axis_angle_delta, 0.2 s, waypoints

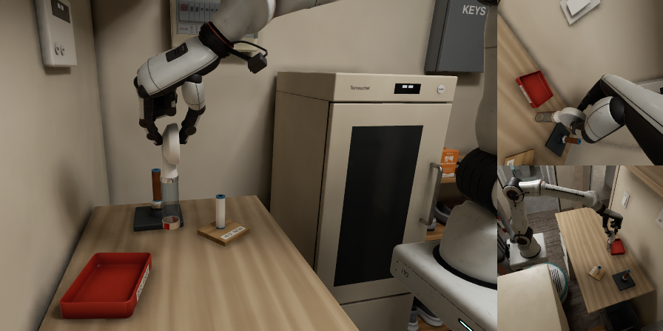R 660 -203 290, 4 -45 -89, 100 10 0, 12, tips 21 41 176, 22 86 178, 10 64 89, -14 61 80, -31 59 73. Base. Camera 653 449 419, -22 -93 -28, -97 23 3

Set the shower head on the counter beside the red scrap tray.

position: -0.4 2.2 -4.5; rotation: 0.14 0.22 -0.97 2.1; gripper: 0.0; thumb: 0.1 1.5 -0.4; index: 0.2 -1.5 -0.5; middle: 0.0 0.0 0.0; ring: 0.0 0.0 0.0; little: 0.1 0.0 0.1
base: 0.0 0.0 0.0
